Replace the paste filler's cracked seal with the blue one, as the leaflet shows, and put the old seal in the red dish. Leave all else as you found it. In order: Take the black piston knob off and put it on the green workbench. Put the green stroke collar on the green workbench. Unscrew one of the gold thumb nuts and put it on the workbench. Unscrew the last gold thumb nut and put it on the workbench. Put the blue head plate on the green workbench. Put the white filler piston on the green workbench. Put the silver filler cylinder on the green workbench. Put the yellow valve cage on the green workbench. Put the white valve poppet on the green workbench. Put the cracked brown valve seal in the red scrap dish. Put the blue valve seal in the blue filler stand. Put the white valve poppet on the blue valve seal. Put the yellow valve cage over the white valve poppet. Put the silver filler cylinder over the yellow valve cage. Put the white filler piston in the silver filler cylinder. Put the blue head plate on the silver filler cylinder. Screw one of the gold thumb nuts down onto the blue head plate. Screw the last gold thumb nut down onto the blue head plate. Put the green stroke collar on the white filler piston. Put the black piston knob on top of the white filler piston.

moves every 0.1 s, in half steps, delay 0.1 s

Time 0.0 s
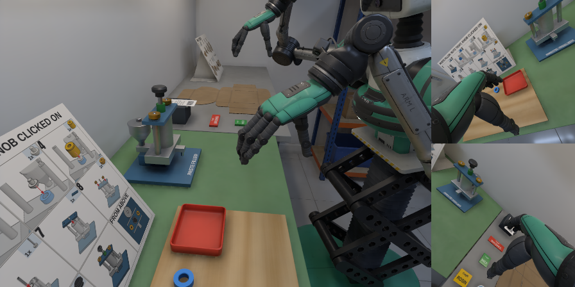C527 R536536478500600500400500495096t515488623i521606624m504606625r487607622l472604602e580542542 L531560352500600500600500504096t515512623i521394624m504394625r487393622l472396602e606573322

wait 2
Li501500500r500511501l500502501
Li502500500m501500500r500542494l502524507
Lm502500500r502564467l506554496
Li502500500r503553448l507562468
Lr502525453l504539454
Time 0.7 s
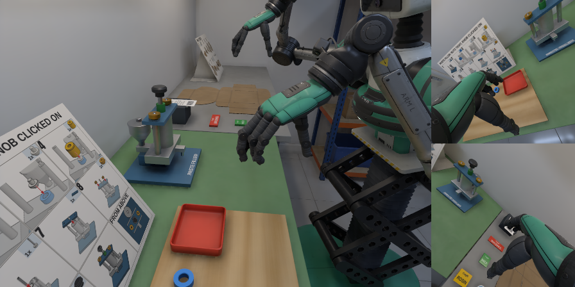C527 R536536478500600500400500495096t515488623i521606624m504606625r487607622l472604602e580542542 L531560352500600500600500504096t515512623i523395624m505394625r488435615l474421609e606573322

Lr501504475l501512464
Ll501500485
Lr500500497l501500497
Ll501501497
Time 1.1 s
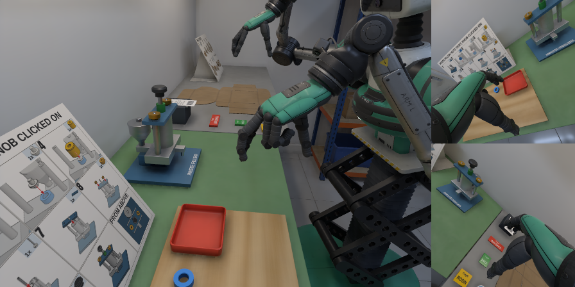C527 R536536478500600500400500495096t515488623i521606624m504606625r487607622l472604602e580542542 L531560352500600500600500504096t515512623i524395624m506394625r490460568l478461563e606573322

Ri501500500r500489501l500498501 Ll500500498
Ri502500500m501500500r500458494l502476507
Rm502500500r502436467l506446496 Ll500500498
Rr503447447l507438468
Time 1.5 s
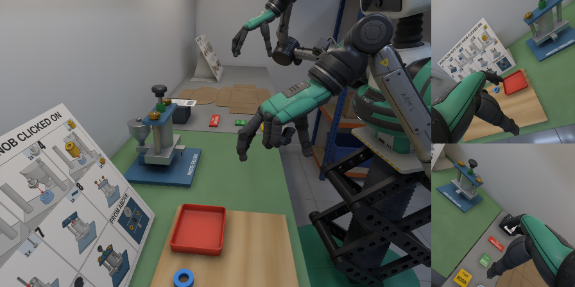C527 R536536478500600500400500495096t515488623i522605624m504606625r487579621l473591608e580542542 L531560352500600500600500504096t515512623i524395624m506394625r490460566l479461561e606573322

Ri501500500r502476454l504461454
Rr501496475l502487462
Rl500501484
Rr500500498l501500495
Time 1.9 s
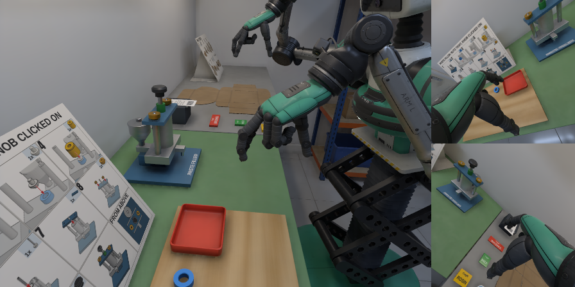C527 R536536478500600500400500495096t515488623i524605624m506606625r490540569l478539563e580542542 L531560352500600500600500504096t515512623i524395624m506394625r490460566l478461560e606573322

Rr500500498 B502504497
Rl500500498 B507513488
B513526477
Rl500500499 B519537467
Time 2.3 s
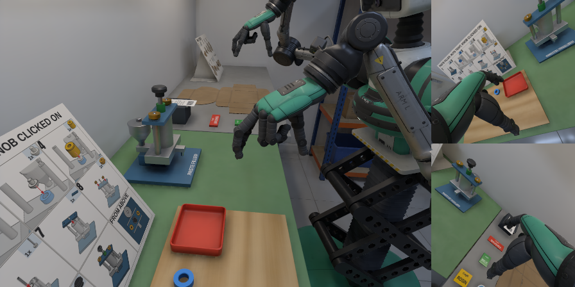C527 R536536478500600500400500497096t515488623i524605624m506606625r490540566l479539560e581542541 L528560352500600500600500501096t515512623i524395624m506394625r490460566l478461560e603573321

L496506490 B524546459
B527551454
B528553452
B527550453
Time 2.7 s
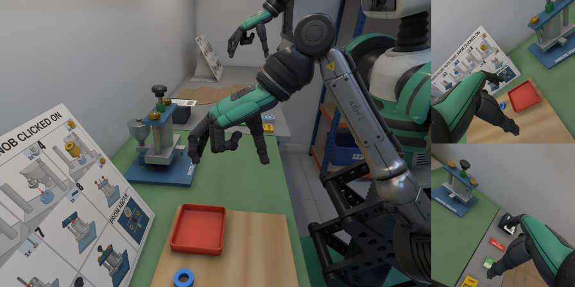C527 R531536470500600500400500509096t515488623i524605624m506606625r490540566l478539560e584542529 L508560347500600501599500489096t515512623i524395624m506394625r490460566l478461560e581573308

B524545458
B519537467
R504498504 B512526477
B506512489
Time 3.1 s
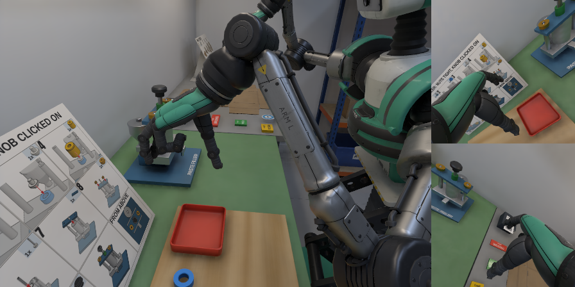C527 R527536466500600500402500521096t515488623i524605624m506606625r490540566l478539560e586542518 L489561345501600501598500478096t515512623i524395624m506394625r490460566l478461560e556573299

hold
hold
hold
hold
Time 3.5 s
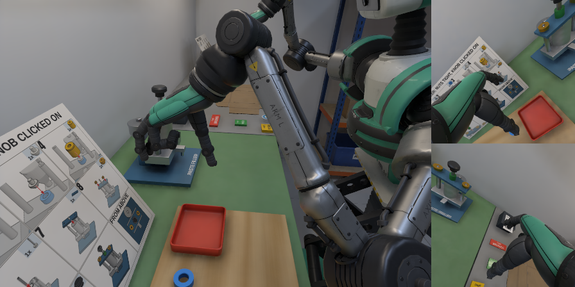C527 R527536467500600500402500522096t515488623i524605624m506606625r490540566l478539560e586542516 L488560347500600500597500477096t515512623i524395624m506394625r490460566l478461560e552573297

R494486497t500502500i500496501m500498500e501484501 L497484500t500498500i500504501m500502500e494480494
R491474505t500507501i500490501m500493500e504470501 L497464511t500493501i500510501m500507500e486460491
R474476519500502500500t500511501i500486501m500488500e508464503 L492454535t500489501i500514501m500512500e469448502
R454488530500504500500t500515501i500488500m500488500e510466504 L485456562500496500500t500485501i500512500m500512500e456446520
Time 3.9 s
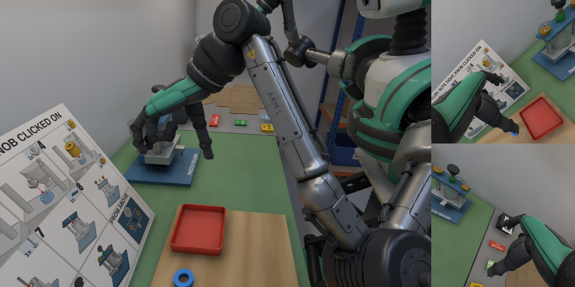C527 R524532467500600500402500522088t515494624i524595626m506600625r490540566l478539560e587537516 L487554349500600500597500477088t515506624i524405626m506400625r490460566l478461560e548566297

R433500540500506500500t500513500i500489500m500488500e510468502 L476462584t500487500i500509500m500512500e447444534
R417506546t500510500i500496500m500489500e500474497 L471470600501496501500t500495500i500504500m500505500e447442546
R416510548500506503500t500506500i500496500m500495500 L470476607501494501500t500496500i500503500m500505500e449442551
R423512544500506503500t500502500i500501500m501500500 L471476608501494501500t500494500m500501500e451446564
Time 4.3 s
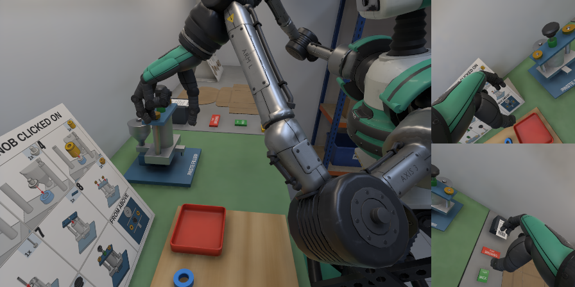C527 R510533475501600500403501525065t515507624i524586626m506587625r490540566l478539560e588532516 L482548366501600500598499480068t515495624i524413626m506410625r490460566l478461560e540557303

R440524533t500511500i500495500m500497500r500501499l501500499 L472476607501494501500t501483499i499506500m500506499r500499498l500499498e453460581
R460534522501502501500t500501500i500498500m500498500r500501500l501500500 L471478608501496501500t500496500i500502500m500502500r500499500l501500500e457470594
R479534512t501511499i500494499m500494499r500501499l500500499 L471478608501496501500t500504500i500499500e466470597
R491532505t500495500i500501500m500499500r500500501l500500501 L472478607501494501500r500500501e473468598
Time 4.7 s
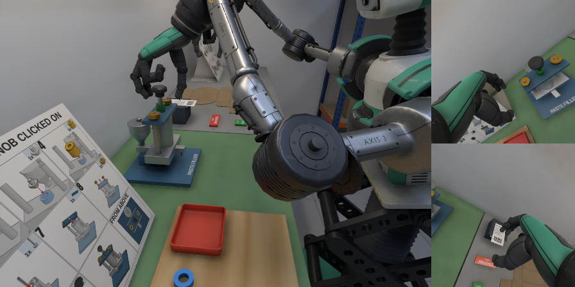C527 R499538481501600500404501528056t515513624i524583626m506585625r490540566l479539559e584533514 L476543389501600499599499484054t515485624i523416626m506414625r490459565l479461559e529547320

R499518501 L474476606e481464599
L474480603501496501500e490464596
Rm500501500 L479484584501496501500
L483490560
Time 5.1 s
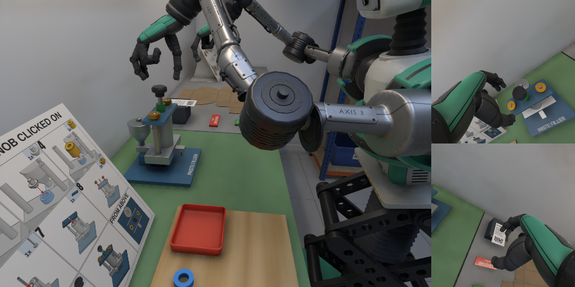C527 R498541482500600500404500528059t515510624i524584626m506584625r490540567l479539560e585535514 L470538411501600499599499488063t515492624i524414626m506414625r490460566l479461559e525538342

L491504534
L498514513
L499514501
hold
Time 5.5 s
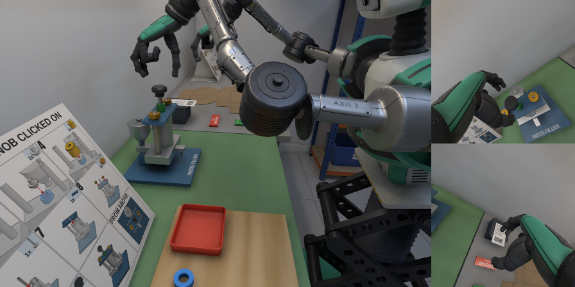C527 R498541482500600500404500528060t515509624i524584626m506584625r490540567l479539560e585535514 L469540417500600500599500489063t515492624i524414626m506414625r490460566l479461559e526536350

hold
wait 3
L501498501500498500500
hold
L503498500500500500500
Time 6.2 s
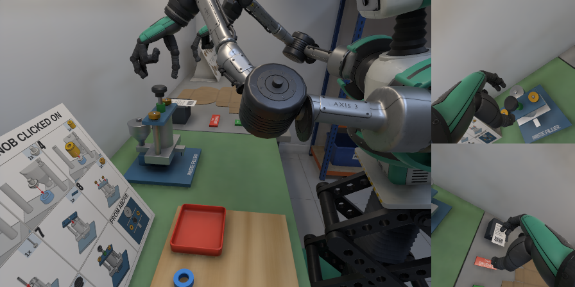C527 R498541482500600500404500528060t515509624i524584626m506584625r490540567l479539560e585535514 L468540417500600500599500489063t515492624i524414626m506414625r490460566l479461559e526537349

hold
hold
L500506494
L499516490
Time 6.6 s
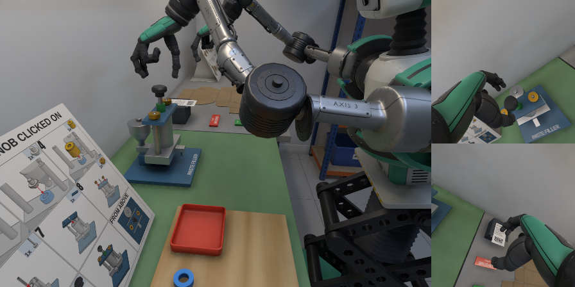C527 R498541482500600500404500528060t515509624i524584626m506584625r490540567l479539560e585535514 L469540417500600500599500489063t515492624i524414626m506414625r490460566l479461559e525537349

L497528491
L500536497
R501500501 L500534500
L500526500
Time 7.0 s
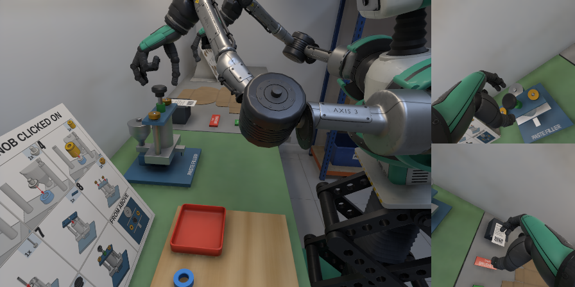C527 R498541482500600500404500528060t515509624i524584626m506584625r490540567l479539560e585535514 L468545416500600500599500489063t515492624i524414626m506414625r490460566l479461559e525541347

L501514499
R501498499
hold
hold
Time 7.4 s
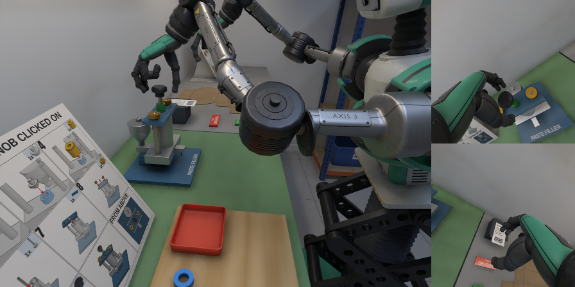C527 R498541482500600500404500528060t515509624i524584626m506584625r490540567l479539560e585535514 L468549416500600500599500489063t515492624i524414626m506414625r490460566l479461559e525543346

Lt500496500i500502500m501503500
L500496500t500491500i500508500m501508500
L500498500t500487500i500511500m500512500
Lt500488500i500512500m500512500
Lt500494500
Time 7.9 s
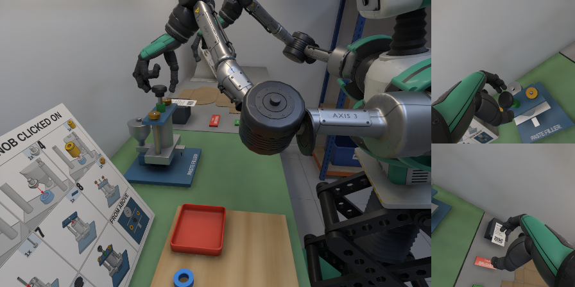C527 R498541482500600500404500528060t515509624i524584626m506584625r490540567l479539560e585535514 L468549416500600500599500489041t515481624i524424626m506425625r490460566l479461559e525543346

Lt500495499i500504499m500503499r500500499l500500499
Lt501485496i499507498m500507497r500500497l500500498
Lt502474493i499512497m499511496l500500497
Lt502475492i499513497m499512496r500500497
Lt502475493i499514497m499514496r500500497l501499497
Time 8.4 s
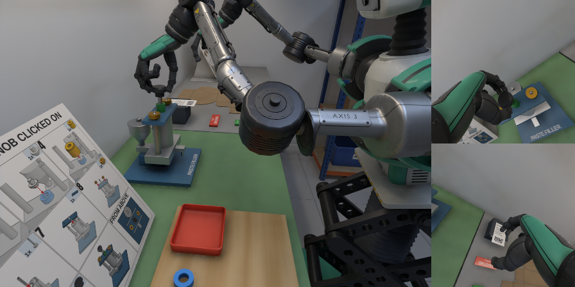C527 R498541482500600500404500528060t515509624i524584626m506584625r490540567l479539560e585535514 L468549416500600500599500489033t515476624i524428625m506428625r490460564l479461557e525543346

Li498514497r500500497
Lr500500497l501499498
L501490501t502474492r500500497l500500498
L501480501
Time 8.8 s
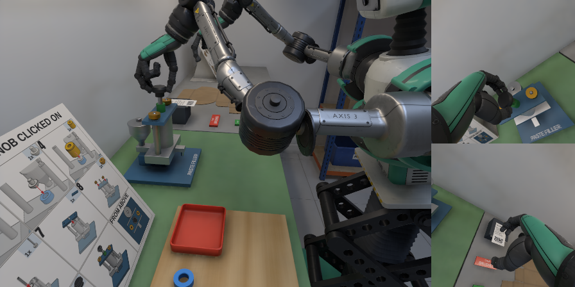C527 R498541482500600500404500528060t515509624i524584626m506584625r490540567l479539560e585535514 L468549416500600500599500489032t515476624i523429625m506429625r490460560l479460554e525543346

L501466499r500499497l500500498
L501458499
L500452500
L500454500r500499499l500499499
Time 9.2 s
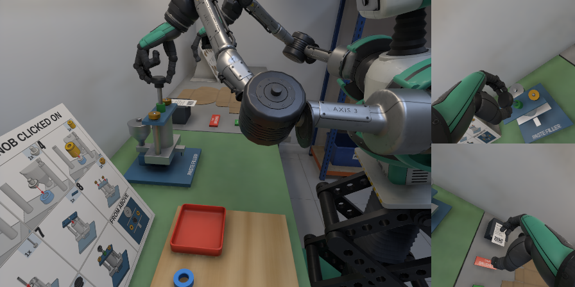C527 R498541482500600500404500528060t515509624i524584626m506584625r490540567l479539560e585535514 L468542416500600500599500489032t515476624i523429625m505429625r490459557l479460552e525539348

L503460500
L503466500
L501484499r499499499l500499499
L500494500
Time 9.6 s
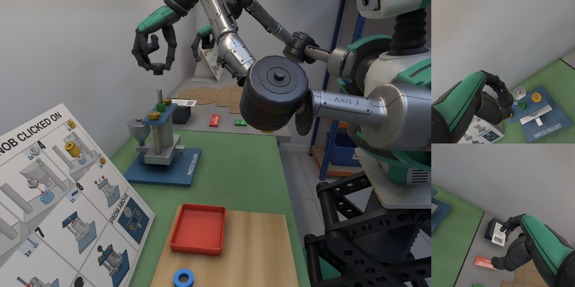C527 R498541482500600500404500528060t515509624i524584626m506584625r490540567l479539560e585535514 L469534416500600500599500489032t515476624i523429625m505429625r490458557l478459551e526534350

hold
hold
L507500502
L518502505e500500492
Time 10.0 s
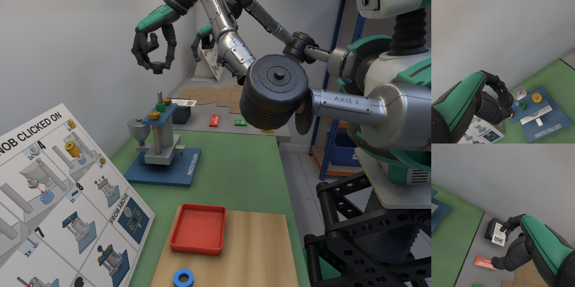C527 R498541482500600500404500528060t515509624i524584626m506584625r490540567l479539560e585535514 L469534416500600500599500489032t515476624i523429625m505429625r490458556l478458551e526534350

L538518511
L558538517
L573554521e496536479
L583558526e498516472
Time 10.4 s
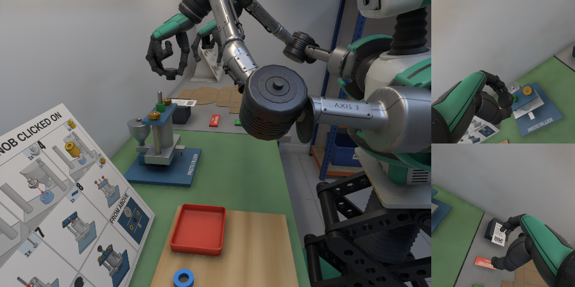C527 R498541482500600500404500528060t515509624i524584626m506584625r490540567l479539560e585535514 L478540419500600500599500489032t515476624i523429625m505429625r490458556l478458551e525537348

L587560527500500500500e501498466
L587560527e502484470
L589562526e502478479
L590562527500502497500e502472490
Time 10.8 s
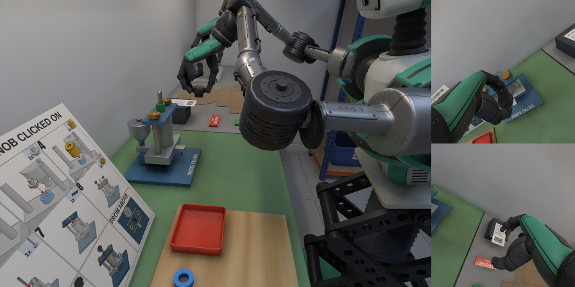C527 R498541482500600500404500528060t515509624i524584626m506584625r490540567l479539560e585535514 L499555425499600500599501489032t515476624i523429625m505429625r490458556l478458551e525537341

L587562527e503472503
L587564527e503478511
L583568526e500496523
L577574523e498518532
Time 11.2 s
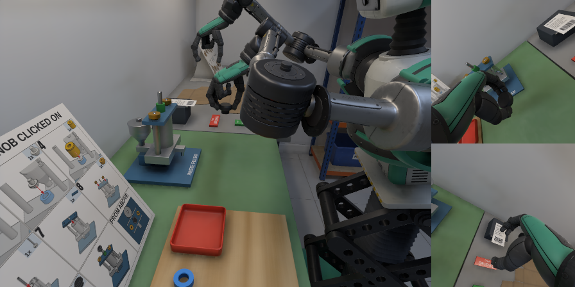C527 R498541482500600500404500528060t515509624i524584626m506584625r490540567l479539560e585535514 L515567429499600500599501489032t515476624i523429625m505429625r490458556l478458551e526533342

L566584520e497534531
L552590517e499538528
L539598512t501474492r500499500e500544523
L528594509e500544517
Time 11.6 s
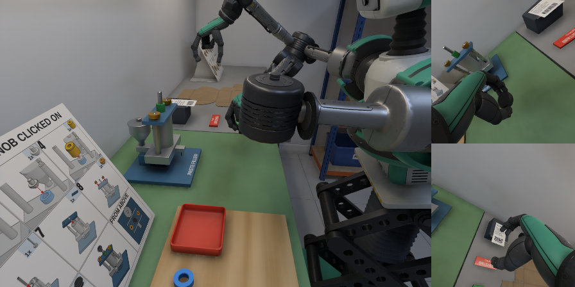C527 R498541482500600500404500528060t515509624i524584626m506584625r490540567l479539560e585535514 L528586433500600500599500489032t515476624i523429625m505429625r490458556l478458551e525539348

L514578503e501536510
L504556501
L501538499
L503526500
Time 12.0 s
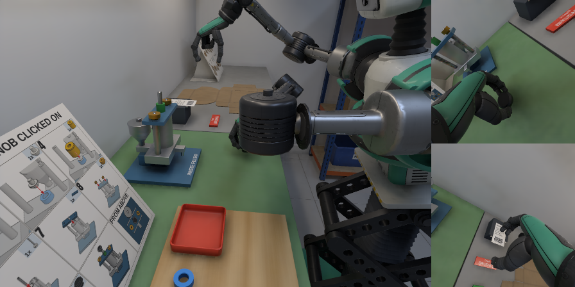C527 R498541482500600500404500528060t515509624i524584626m506584625r490540567l479539560e585535514 L531602434500600500599500488032t514476624i523429625m505429625r490457556l478458551e526546351

L500512500
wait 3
L500504500
hold
L500504500
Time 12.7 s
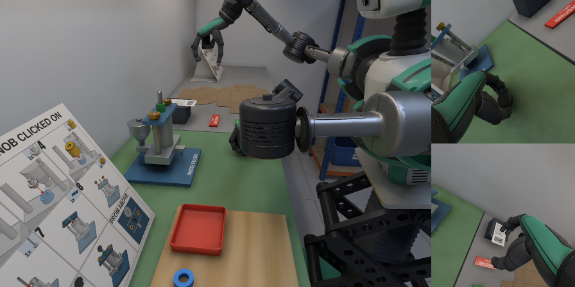C527 R498541482500600500404500528060t515509624i524584626m506584625r490540567l479539560e585535514 L531604434500600500599500488032t514476624i523429625m505429625r490457556l478458551e526548351

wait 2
Lt501487497i499507499m500507498
Lt501500500i500501500m500501500
L500502500t500501500i500499500m500499500
Lt500501500i500498500m500498500
L501502499t500501500i500498500m500498500
L501498499t500502500i500497500m500497500
L500482500t500509500i500492500m500493500r500502503l500501503
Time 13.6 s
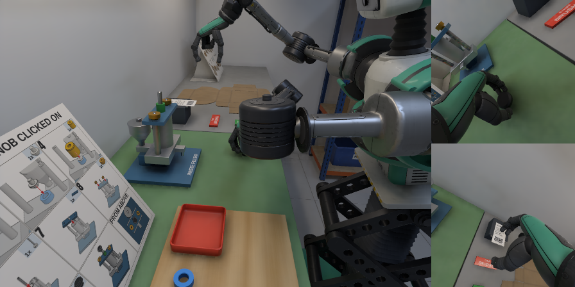C527 R498541482500600500404500528060t515509624i524584626m506584625r490540567l479539560e585535514 L531604434500600500599500488038t514479624i523426625m505426625r490457556l478458551e526548351

L499464499t500508500i500493500r500503504
L494438497t501506500i500496500m501496500r500502507l501502506
L487416496l501501503e497458491
L473402492r500500504e499450484
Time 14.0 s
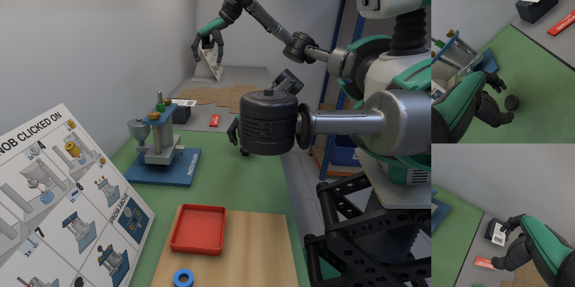C527 R498541482500600500404500528060t515509624i524584626m506584625r490540567l479539560e585535514 L530595433500600500599500489052t515487624i523420625m506420625r490460561l478460555e525546350

L461400488r500500502l500500502e500454477
L444406482r500500502e502458470
L433418479r500500502e502468465
L421426476l500500502e503472466
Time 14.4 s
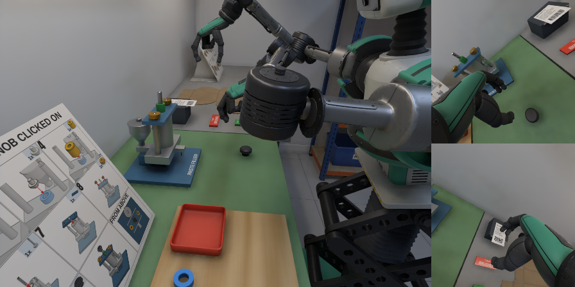C527 R498541482500600500404500528060t515509624i524584626m506584625r490540567l479539560e585535514 L518572430500600500599500488052t515487624i523420625m506420625r490460565l478460558e526534343

L416434473e505476468
L413438473e505478473
L413438473e506476477
L411442471
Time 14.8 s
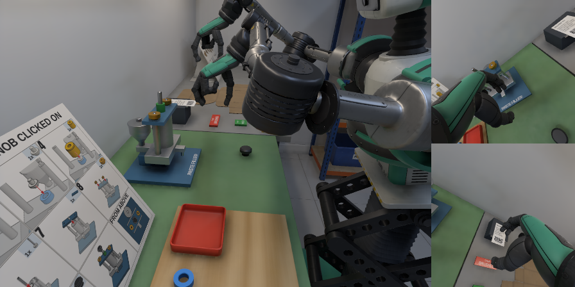C527 R498541482500600500404500528060t515509624i524584626m506584625r490540567l479539560e585535514 L502560425501600500599499488052t515487624i523420625m506420625r490460566l478460559e526530339

L411440471
L411444471
L413448473
L424468476
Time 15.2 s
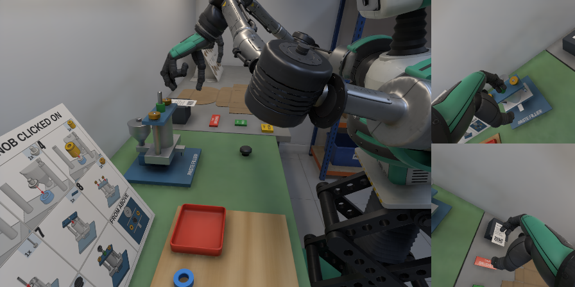C527 R498541482500600500404500528060t515509624i524584626m506584625r490540567l479539560e585535514 L480546419501600500599499488052t515487624i523420625m506420625r490460566l478460559e527525338

L437494480
L454528486
L468554489
L483562494e496524487
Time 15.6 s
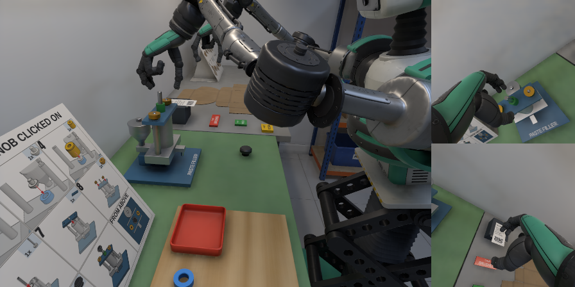C527 R498541482500600500404500528060t515509624i524584626m506584625r490540567l479539560e585535514 L470549416501600500599499488052t515487624i523420625m506420625r490460566l478460559e527526338

L493554498e497520489
L500542500e499516490
L503534500
L503518500
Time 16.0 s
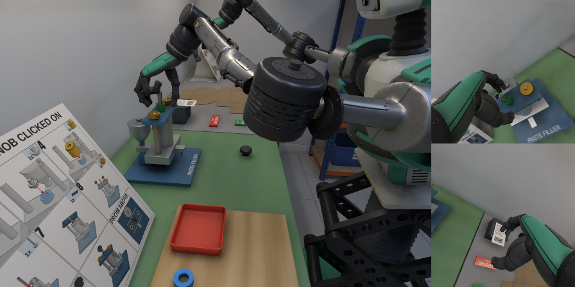C527 R498541482500600500404500528060t515509624i524584626m506584625r490540567l479539560e585535514 L468560416500600500599500488052t515487624i523420625m506420625r490460566l478460559e526532336

L500506500
hold
hold
L501500499t500497500i500503500m500503500
L501502499500498500500t500491500i500508500m500508500
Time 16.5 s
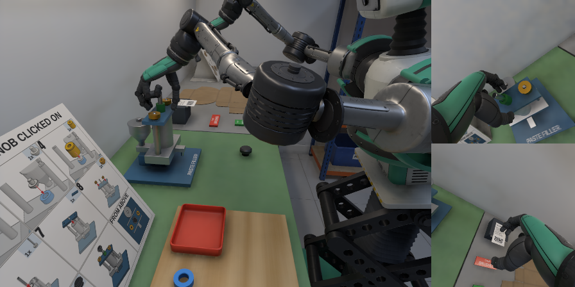C527 R498541482500600500404500528060t515509624i524584626m506584625r490540567l479539560e585535514 L468561416500600500599500488052t515487624i523420625m506420625r490460566l478460559e526532335

Lt500488500i500512500m500512500
Lt500489500i500512500m500512500
Lt500490500i500512500m500512500
Lt500491500i500505500m500505500
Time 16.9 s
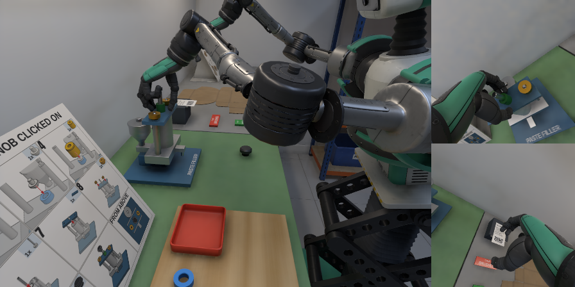C527 R498541482500600500404500528060t515509624i524584626m506584625r490540567l479539560e585535514 L468562415500600500599500489031t515477624i523431625m506431625r490460566l478460559e526533335

Lt500498500i500505500m500504500
Lt500501500i500501500m500501500
Lt500495498i500505498m500505498r500500499l501500499
Lt501486496i499508498m499507497r500500497l501500498
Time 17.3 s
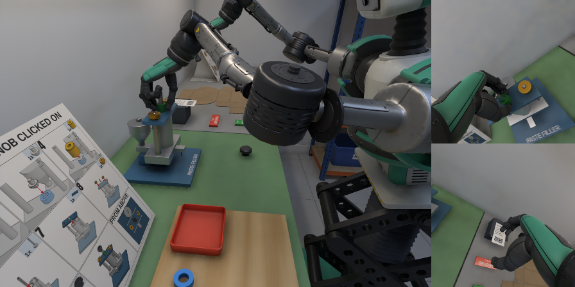C527 R498541482500600500404500528060t515509624i524584626m506584625r490540567l479539560e585535514 L468562415500600500599500489020t515472624i524437626m506437626r490460566l478460559e526532335

Lt502481494i499510497m499509496
Lr500500497l501500497
Lt502482495i498511497m500509497r500500497
L500498500l501500498
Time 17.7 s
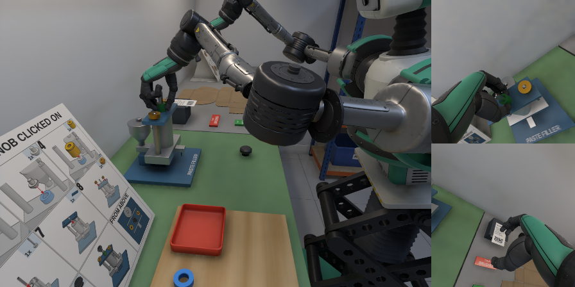C527 R498541482500600500404500528060t515509624i524584626m506584625r490540567l479539560e585535514 L468562415500600500599500489016t515470623i524438625m506439624r490460563l479460556e526532335

L500490500r500500497l500500498
L501480501i498511496l500500498
L503466500
L503456500t502485495i498509496m500507497r500499497l500499498
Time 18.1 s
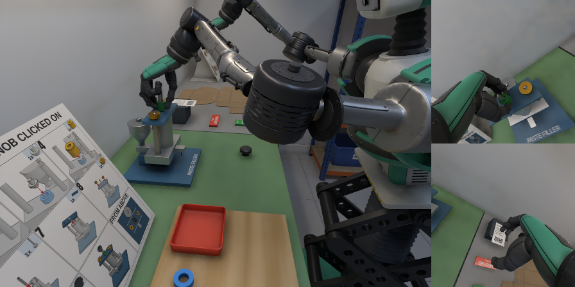C527 R498541482500600500404500528060t515509624i524584626m506584625r490540567l479539560e585535514 L468560416500600500599500489016t515470624i524438626m506439625r490460560l479460554e526532336

L501452499i498509497l500499498
L500454500
L500460500m500506497r500499499l500499499
L500470500t501488497i499508498m500505498r500499499l500499499
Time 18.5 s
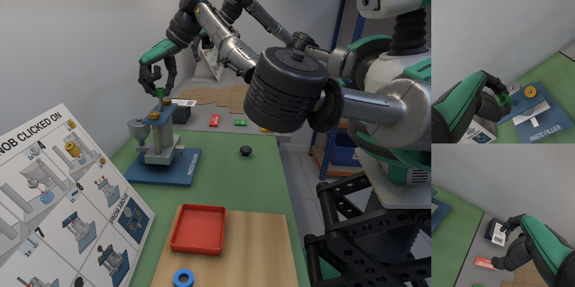C527 R498541482500600500404500528060t515509624i524584626m506584625r490540567l479539560e585535514 L468550416500600500599500489016t515470624i523438625m506440625r490459557l478459552e527528338

L500482500
Lr499499499
L501498499r499499499
hold
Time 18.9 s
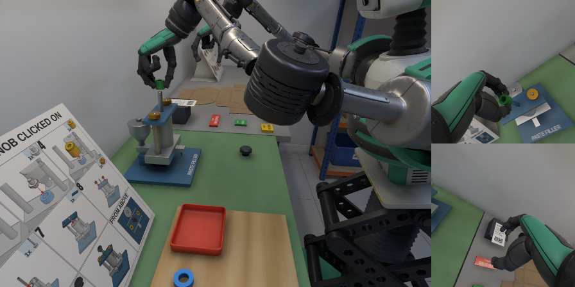C527 R498541482500600500404500528060t515509624i524584626m506584625r490540567l479539560e585535514 L468546416500600500599500489017t515471624i524438626m506439625r490458556l478458551e527526339

L501498499
L501486501
L504474504
L515482513
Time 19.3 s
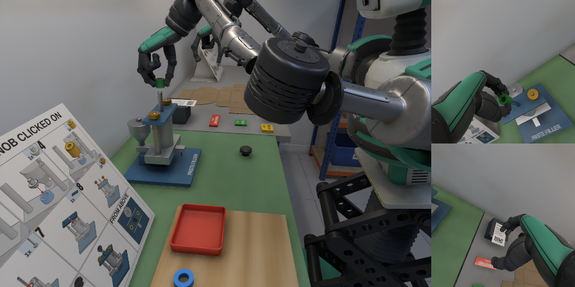C527 R498541482500600500404500528060t515509624i524584626m506584625r490540567l479539560e585535514 L469544416500600500599500489017t515471624i524438626m506439625r490458556l478458551e527526339

L529500522e503490503
L545524535e500500506
L554542545
L563554554
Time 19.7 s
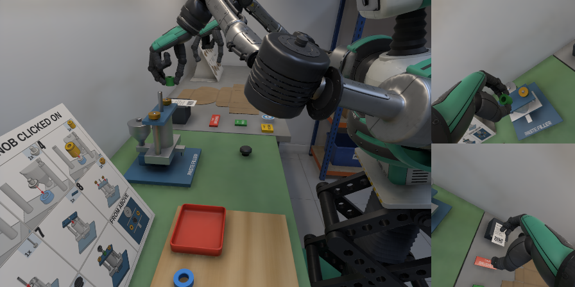C527 R498541482500600500404500528060t515509624i524584626m506584625r490540567l479539560e585535514 L476546421500600500599500489017t515471624i524438626m506439625r490458556l478458551e527524341

L567558555501500499500
L568558557503502500500
L567560555
L564562552t501486496i499508497r500499500e498520532
